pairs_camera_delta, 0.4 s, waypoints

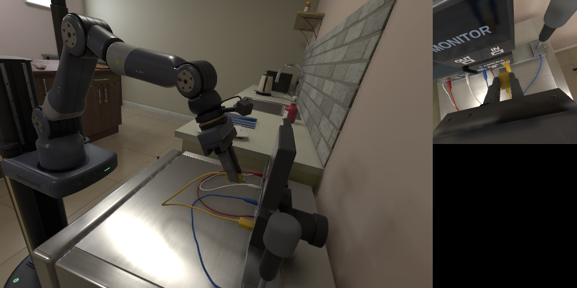R 42 67 459, 37 90 22, -31 34 -89, 23. Base. Camera 1386, 15 -91 -40

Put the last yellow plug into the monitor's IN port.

position x=+22 y=+12 z=-2 rotation rx=+0.0 ry=-0.2 rz=-0.1 grip=-22 | base forward=+0 left=+0 turn_left=+0.0
